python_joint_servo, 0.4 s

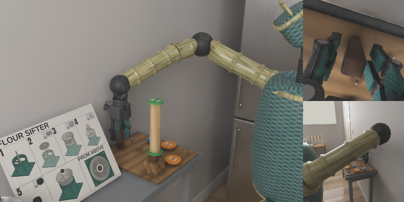R joints 114 0 69 83 -63 -74 79, 712 251 890, 1 0 -100, -8 -100 0, 49. Torso joints 491. Camera -184 1443 1602, 49 -80 -35, -85 -53 1
arm.servo_j([1.989, 0.001, 1.199, 1.441, -1.094, -1.286, 1.374])
arm.gripper.move(0.049)
torso.move(0.491)

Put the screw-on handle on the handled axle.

arm.gripper.move(0.018)
